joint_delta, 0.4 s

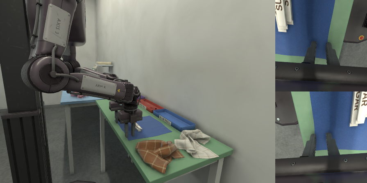R joints -16 13 -19 97 -25 -76 -43, 312 -136 13, 0 0 -100, 100 -1 0, 22. L joints -2 12 -38 88 -33 -76 -18, 317 37 13, 0 0 -100, -100 1 0, 21. Torso joints 871. Base. Camera 58 -721 365, 43 88 -21, 90 -44 3

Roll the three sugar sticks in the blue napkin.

R501500499497501501500499 L501500499497501502500500 B500500500
